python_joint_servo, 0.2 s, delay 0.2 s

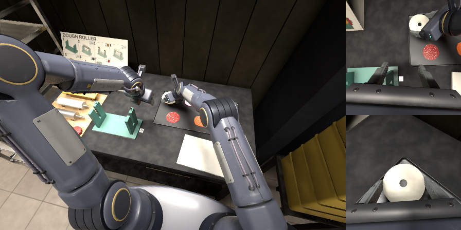R joints -30 88 -17 42 26 25 141, 683 189 27, 42 46 -78, 73 -68 -1, 93. L joints 11 21 9 112 131 -29 25, 501 264 179, 40 3 -91, -11 -99 -8, 69. Torso joints 494. Base. Camera 45 19 748, 57 14 -81, 24 -97 0
right.servo_j([-0.528, 1.544, -0.289, 0.730, 0.456, 0.437, 2.461])
right.gripper.move(0.093)
left.servo_j([0.187, 0.367, 0.154, 1.957, 2.285, -0.511, 0.442])
left.gripper.move(0.069)
torso.move(0.494)
base.move(0.000, 0.000, 0.000)

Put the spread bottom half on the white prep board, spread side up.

right.servo_j([-0.535, 1.535, -0.291, 0.745, 0.456, 0.425, 2.459])
right.gripper.move(0.088)
